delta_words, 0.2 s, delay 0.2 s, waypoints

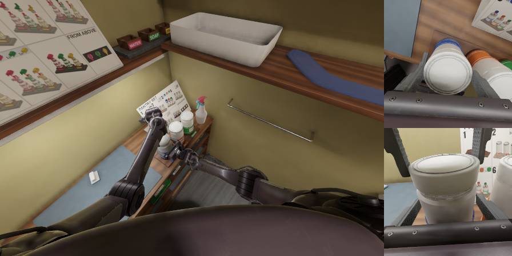R -178 735 415, -81 24 54, 55 0 83, 108. L -182 658 418, 0 100 0, 36 0 93, 90. Base. Head -7 53. Camera 1650, 0 80 60, 100 0 0

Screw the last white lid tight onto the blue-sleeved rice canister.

R left 4 away 2 cw 1 L right 1 down 4 near 1 cw 1 close 9 B500500500
